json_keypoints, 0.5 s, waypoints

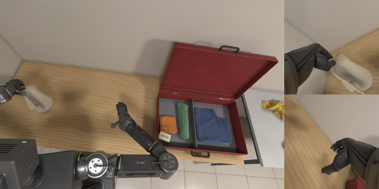R 389 -322 1003, 23 3 -97, 96 15 23, 66, tips 13 0 105, 18 78 105, 3 79 105, -11 80 102, -23 80 90. L 554 237 1102, 18 2 -98, -97 -14 -18, 0, tips 14 -38 101, 13 -51 105, 3 -48 105, -11 -44 102, -23 -45 92. Base. Camera 37 -314 1965, 43 -17 -89, -14 -98 12
{"right": {"points": [361.4, -325.7, 1120.1, 347.3, -328.2, 993.4, 430.2, -315.3, 1013.2], "thumb": [12.6, -0.1, 104.6], "index": [17.7, 78.4, 105.3], "middle": [3.4, 79.0, 105.3], "ring": [-10.8, 79.5, 102.2], "little": [-23.1, 80.0, 89.8]}, "left": {"points": [531.9, 234.8, 1220.2, 544.2, 236.0, 1100.4, 563.7, 238.9, 1104.1], "thumb": [14.4, -38.2, 101.5], "index": [13.5, -51.0, 105.4], "middle": [3.1, -48.5, 104.8], "ring": [-10.6, -43.5, 102.0], "little": [-22.9, -45.2, 91.6]}, "base": [0.0, 0.0, 0.000]}

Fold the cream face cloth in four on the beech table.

{"right": {"points": [361.5, -325.9, 1120.0, 347.2, -328.3, 993.3, 430.3, -315.4, 1013.2], "thumb": [12.7, 0.3, 104.8], "index": [17.6, 78.1, 105.1], "middle": [3.4, 78.5, 105.3], "ring": [-10.8, 79.4, 102.3], "little": [-23.0, 80.1, 89.8]}, "left": {"points": [528.9, 172.3, 1253.1, 546.4, 171.8, 1133.9, 565.8, 171.7, 1138.4], "thumb": [16.8, -60.2, 88.7], "index": [16.3, -32.4, 98.0], "middle": [3.9, -40.3, 100.9], "ring": [-10.6, -43.9, 102.0]}, "base": [-0.1, 0.1, 0.000]}
